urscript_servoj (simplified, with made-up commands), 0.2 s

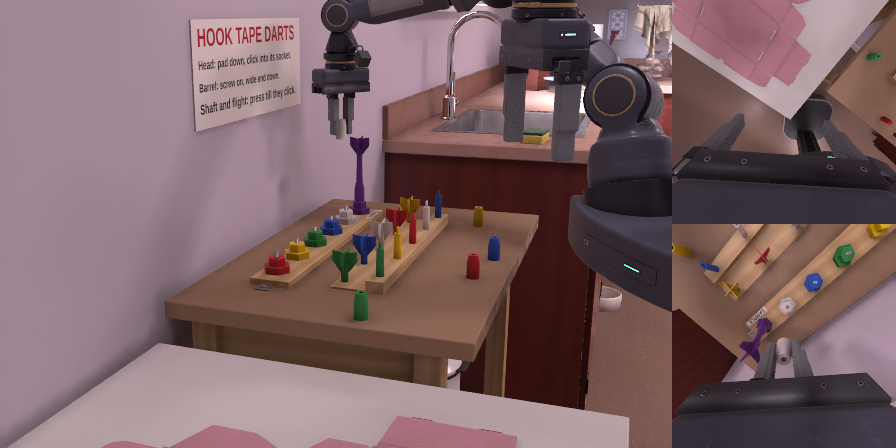R joints 45 36 23 61 -32 77 -135, 484 -540 1040, 0 0 -100, 92 40 0, 21. L joints -14 12 -13 93 -18 76 5, 431 270 1140, 0 0 -100, 0 -100 0, 110. Torso joints 571. Camera 781 1034 1266, -17 -95 -26, -98 18 0
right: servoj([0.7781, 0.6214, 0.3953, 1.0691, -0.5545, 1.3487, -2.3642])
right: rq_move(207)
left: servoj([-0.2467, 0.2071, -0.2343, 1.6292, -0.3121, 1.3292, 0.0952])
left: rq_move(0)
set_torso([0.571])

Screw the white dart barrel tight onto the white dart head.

right: servoj([0.8232, 0.6468, 0.4595, 1.2293, -0.6251, 1.2116, -2.7312])
right: rq_move(255)
